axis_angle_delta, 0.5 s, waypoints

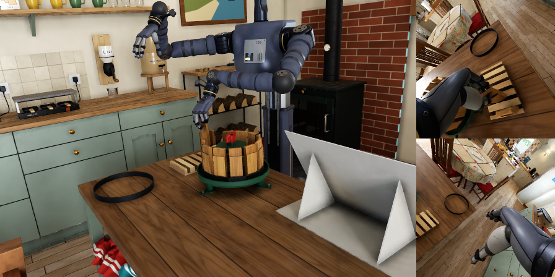R 531 -303 495, 0 0 -100, 100 0 0, 96, tips 15 -12 123, 21 106 124, 4 106 125, -13 107 122, -28 104 102. L 490 -50 170, -14 1 -99, -99 10 14, 7, tips 15 -36 124, 24 -58 125, 6 -58 125, -10 -40 59, -21 -40 53. Base. Camera 1549 895 560, -72 -63 -30, -64 77 -7

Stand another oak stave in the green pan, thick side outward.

right position: 0.0 0.0 0.0; thumb: 0.0 0.0 0.0
left position: 2.9 2.9 1.0; rotation: 0.00 0.01 1.00 21.8; gripper: 0.0; thumb: 0.2 -1.5 -0.5; index: -0.2 0.8 -0.3; middle: 0.0 0.8 -0.4; ring: 0.0 -0.1 -0.2; little: 0.0 -0.1 -0.1
base: 0.0 0.0 0.0
